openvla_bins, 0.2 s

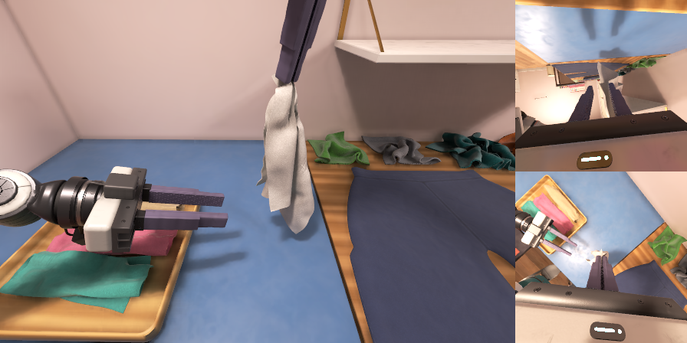R 43 -141 299, -17 66 74, 78 -37 51, 3. L -68 65 363, 92 12 38, -25 -57 78, 38. Base. Head 8 36. Camera 407, 0 -81 -59

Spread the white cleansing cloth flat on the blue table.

128 128 128 128 128 128 7 146 126 127 131 127 116 69 128 128 128 128 128
